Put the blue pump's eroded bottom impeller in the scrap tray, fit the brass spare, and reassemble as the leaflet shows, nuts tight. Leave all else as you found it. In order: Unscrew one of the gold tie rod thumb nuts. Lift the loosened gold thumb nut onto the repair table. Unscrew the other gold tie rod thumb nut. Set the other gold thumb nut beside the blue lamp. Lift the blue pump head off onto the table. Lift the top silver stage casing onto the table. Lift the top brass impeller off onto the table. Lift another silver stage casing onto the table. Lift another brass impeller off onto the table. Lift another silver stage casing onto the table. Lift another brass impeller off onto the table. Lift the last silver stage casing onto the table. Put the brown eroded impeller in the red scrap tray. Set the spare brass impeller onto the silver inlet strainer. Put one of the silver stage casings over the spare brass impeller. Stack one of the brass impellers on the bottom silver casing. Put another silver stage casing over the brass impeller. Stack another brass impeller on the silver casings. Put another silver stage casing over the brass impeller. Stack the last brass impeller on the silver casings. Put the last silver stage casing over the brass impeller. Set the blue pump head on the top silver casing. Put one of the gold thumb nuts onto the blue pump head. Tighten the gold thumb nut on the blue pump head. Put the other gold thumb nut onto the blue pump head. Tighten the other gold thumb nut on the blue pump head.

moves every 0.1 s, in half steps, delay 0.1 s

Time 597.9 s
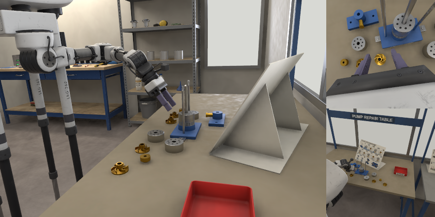C516 R507562480555582484471501404064e429508564

R517512408
R512516429
R506510464
R500504489
hold
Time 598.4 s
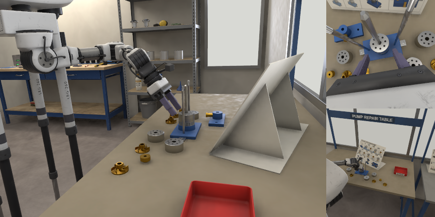C516 R510565462555582484471501404066e442510554

R500500500
R504502499
R517510494
R533518490
R540520487
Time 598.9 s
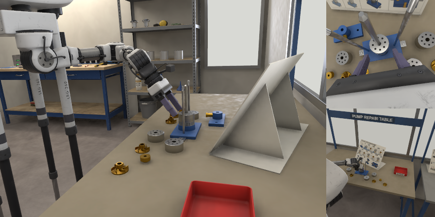C516 R513566461555582484471500404066e444511552

R536518489
R521510494
hold
R500500500
R500500500498498501482
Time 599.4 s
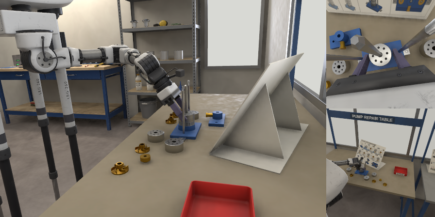C516 R519569459555582484471501404066e447513550

hold
R500500500500500500500
hold
hold
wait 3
R500468500
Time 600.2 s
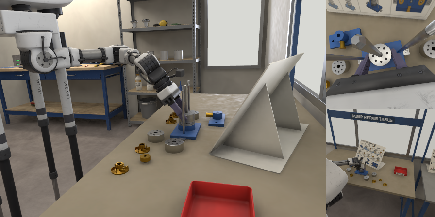C516 R519569459555582484471500404057e447513550

R500436500e497458503
R498416501e496448501
R498410501e496450500
R500408500e495450498
R499406498
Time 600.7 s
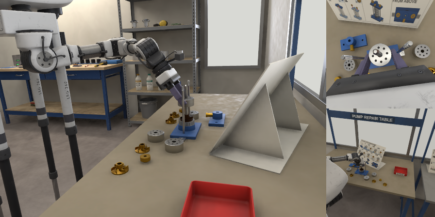C516 R519550459555582484471500404057e446500550

R498404501
R490406502
R462422512e473456514
R433446521
R422498525
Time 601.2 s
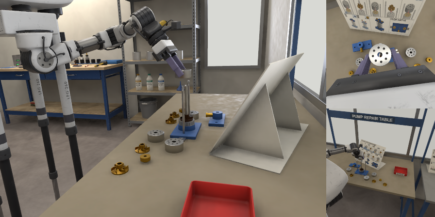C516 R513527461555582484472500404057e440489552

R426550525500500500500
R447588518e472540534
R467604510e487548522
R482610504e497552514
R491612503e501556508
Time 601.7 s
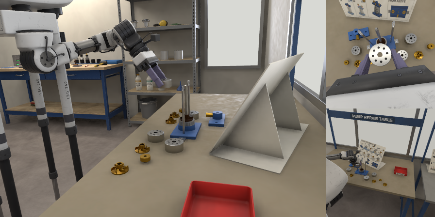C516 R499545465555582484471500404057e434500560

R496612501e505560502
R498608501
R498596501
R498582501
R500558500
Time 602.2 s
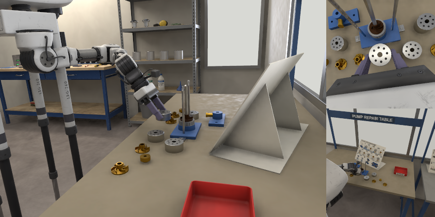C516 R498574466555582483471500404057e435516560

R500536500500500500513
R500516500
hold
hold
hold
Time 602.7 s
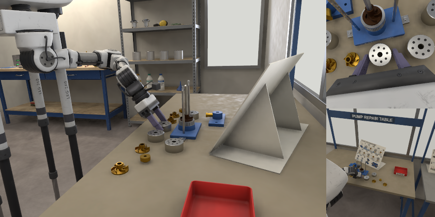C516 R498581466555582483471500404070e435519560

hold
R500468500
R506438498500500500486
R529426491
R551434483
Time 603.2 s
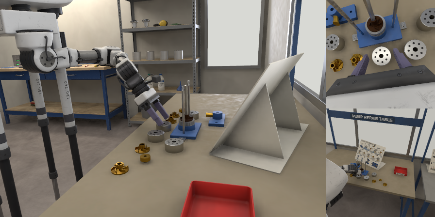C516 R500570465555582483471500404070e436512559

R561460480
R555486482
R534498489
hold
hold
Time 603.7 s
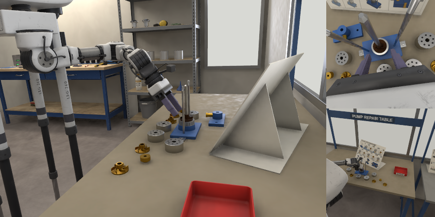C516 R511565461555582484471500404056e443509554

hold
hold
hold
R517510494
R534518489
R540522487
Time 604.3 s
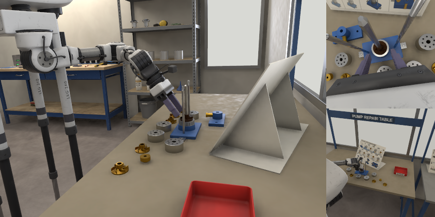C516 R515567460555582483471500404056e445511552

R535518491
R521510494
hold
hold
R499500503500500500478
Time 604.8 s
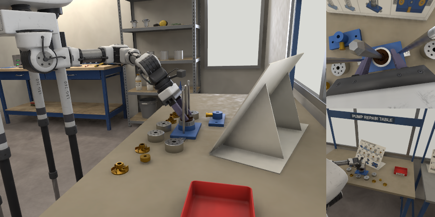C516 R520570458555582484471500404056e447512549

hold
R500500500
hold
hold
hold
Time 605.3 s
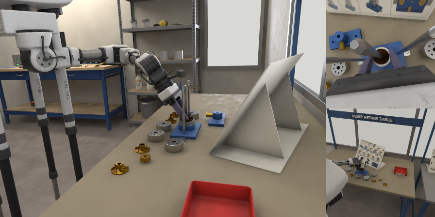C516 R520570459555582484471500404045e447512549

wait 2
R500468500
R500436500
R500416500
R500410500
R500406500
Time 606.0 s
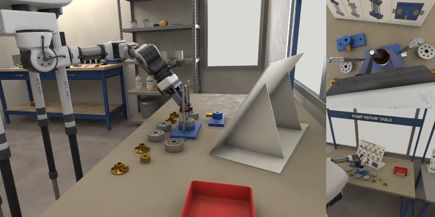C516 R520556459555582484471500404045e446504549

R500406500e494446496
R499406498e495448493
R498402494500502500500e497452491
R499400481500504500500e502452482
R501406461500506500500e513454467
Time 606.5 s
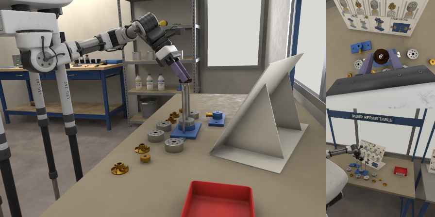C516 R520529458555582483470500404045e446490547

R502440429500506500500e532466448
R504476401500506500500e546478428
R503496388500506500500e549484418
R503500386499506498500e545488415
R503498388499504498500e540490413
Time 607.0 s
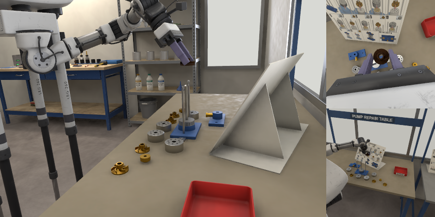C516 R520519434553582480465500406045e457484527

R503500388500504500500e536496408
R503500386500506500500e531498405
R501502387499506498500e527502405
R501504389497506499500e522504402
R503508388498506501500e516508400
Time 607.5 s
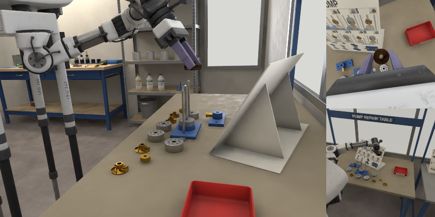C516 R520519403553582478460500408045e465483500

R503512388500506500500e511510396
R501518389499506498500e504514396
R502524390499506498500e499520398
R505530392499506498500e493526396
R504540396499506498500e489530400
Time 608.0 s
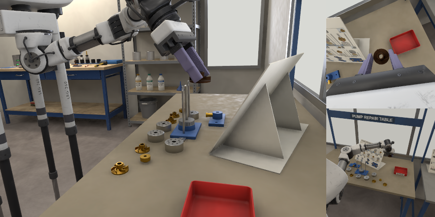C516 R521523373551582475455500410045e465488471

R503548399499506498500e482536400
R503560405499508498500e478542406
R504570413500508500500e472546412
R505584426498508501500e475552426
R503594439497506499500e477554438
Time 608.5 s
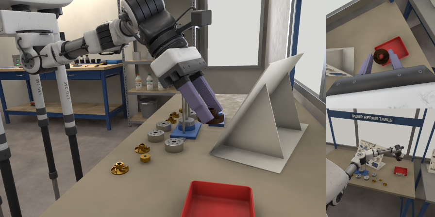C516 R521539347549582471450500414045e458499446

R503604456499506498500
R503606469499506498500
R503592484500506500500
R502570495500504500500
R502538499
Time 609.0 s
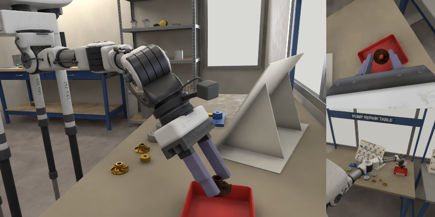C516 R521564337548582469445500417045e454513437

R500514500
hold
hold
hold
R501522502
R500544500
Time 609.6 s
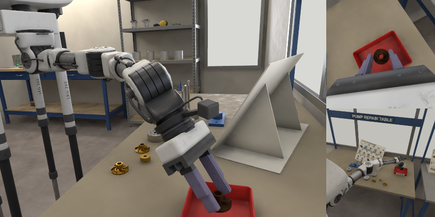C516 R522568337548582468445500417045e454515437

R500550500
R502542499
R503532501
R500524500500500500513
hold
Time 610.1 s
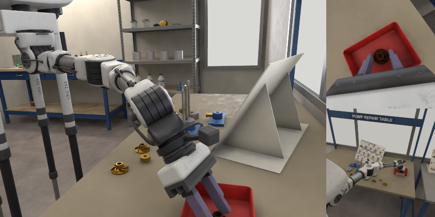C516 R522579337548582468445500417045e453521436

R498504501
hold
hold
hold
hold
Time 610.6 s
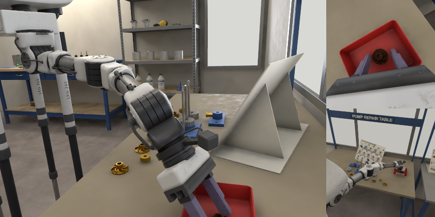C516 R521580337548582468445500417058e453521436

hold
R501470502e507476506
R497436503500498500503
R480422520500490500503
R456434544500480500503
R439466565500474500500
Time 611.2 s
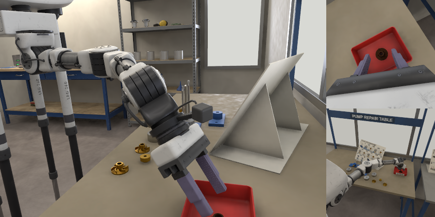C516 R517566342550582472451500413061e459511444

R428498576500474500500e536468580
R423514580501476502500e528474571
R421516580501478502500
R422518582501478502500
R424518582501478502500
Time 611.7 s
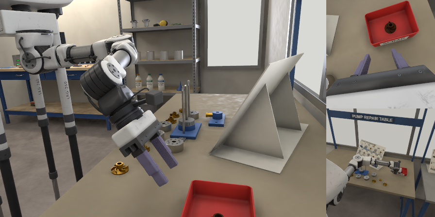C516 R496568364555582483471499404061e466505463

R421518580503476501500e509494537
R421518580503476501500e507494530
R421518580501478502500e506496534
R425518579501478502500
R435514567502480499500
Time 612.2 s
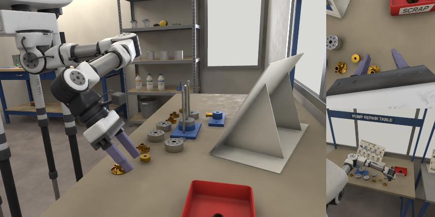C516 R476573386557582495492499400061e469505474

R450510550502484499500
R472508527
hold
hold
hold
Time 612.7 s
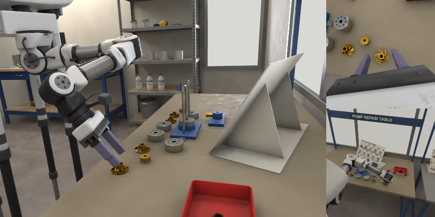C516 R469574393558582499499500400061e469506475

R500514500
R503528501
R504534500
R504528499
R502516499
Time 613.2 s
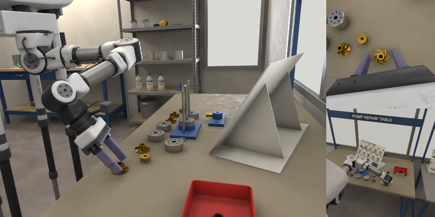C516 R470580393558582499499500400061e469509475

R500506500
hold
R500500500500500500473
hold
hold
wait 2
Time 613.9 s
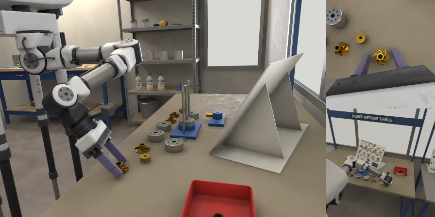C516 R470581393558582499499500400048e469510475

hold
hold
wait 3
R501470502
R501438504500502500500e500462511
R505414507501504502500e500448523
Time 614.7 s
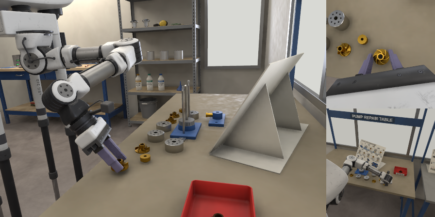C516 R470575393558582499498500400044e469506476

R509402514500506500500e498442535
R517400523500508500500e496446548
R525402533500508500500e494448558
R531410544500508500500e491450574
R538420552500508500500
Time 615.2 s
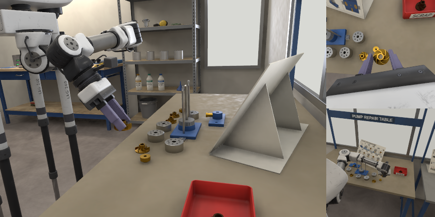C516 R475548401557582495491500400044e468491490

R546430560500508500500
R553440568500508500500
R557450573500508500500
R558458577500508500500e472490591
R560466580499506498500e469498588
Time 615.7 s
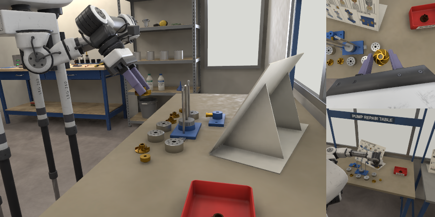C516 R490533419556582490483500401044e462487516

R560472582499506498500e467508585
R562480582502506499500e467512578
R565486583502506499500e465514573
R563492585500506500500e464520569
R563496585500506500500e464522564
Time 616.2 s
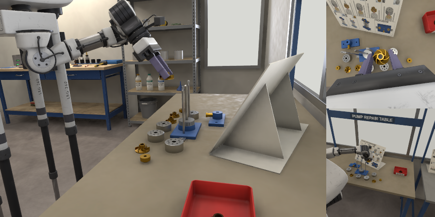C516 R507528442556582487477500403044e453490537

R563504583500506500500e467524555
R558516577499506498500e471530547
R542532555499506498500
R522540530
R509528512500502500500
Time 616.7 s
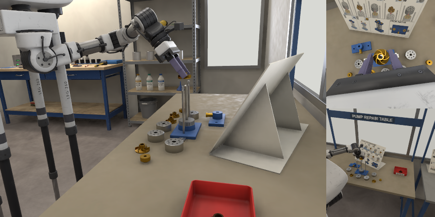C516 R520534458555582484472500404044e447498548

hold
hold
hold
hold
R500512500
R500526500
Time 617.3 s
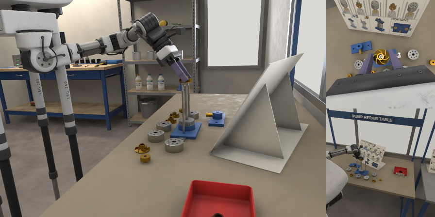C516 R520536459555582483471500404044e447500549

R500534500
R500538500
R498556501
R498574501e501532502
R500584500
